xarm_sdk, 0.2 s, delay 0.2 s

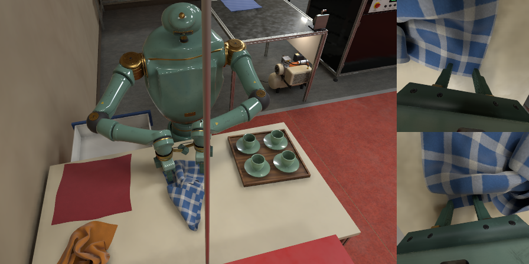R 507 -170 814, 0 0 -100, 98 18 0, 45. L 498 -15 814, 0 1 -100, -96 28 0, 47. Base. Camera 1267 -184 1774, -71 14 -69, 22 97 -2
right.set_servo_cartesian([507.3, -169.6, 813.6, 180.0, 0.0, 100.2])
right.set_gripper_position(347)
left.set_servo_cartesian([498.2, -14.6, 813.6, 179.9, 0.3, -106.2])
left.set_gripper_position(360)
base.move(0.0, 0.0, 0.0)

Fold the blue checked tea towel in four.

right.set_servo_cartesian([506.9, -169.4, 810.0, 180.0, 0.0, 100.2])
right.set_gripper_position(280)
left.set_servo_cartesian([497.8, -14.5, 810.1, 179.4, 0.3, -106.2])
left.set_gripper_position(283)
